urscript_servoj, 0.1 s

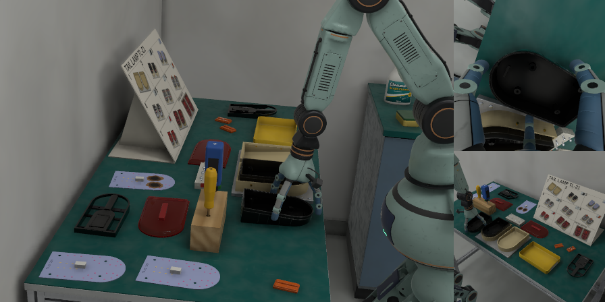R joints -4 24 139 -8 3 8, 325 26 34, 11 1 -99, 99 6 11, 142, tips 0 -80 146, 69 39 147, -69 40 147. Torso joints 275. Base. Camera 381 1595 871, 7 -91 -40, -99 -10 6
servoj([-0.0711, 0.4189, 2.4199, -0.1384, 0.0559, 0.1439])
rq_move(0)
set_thumb([0.000, -0.080, 0.146])
set_index([0.069, 0.039, 0.147])
set_middle([-0.069, 0.040, 0.147])
set_torso([0.275])
set_base([0.000, 0.000, 0.0000])

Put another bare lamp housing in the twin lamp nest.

servoj([-0.0739, 0.4200, 2.4195, -0.2181, 0.0558, 0.2264])
set_thumb([0.000, -0.079, 0.146])
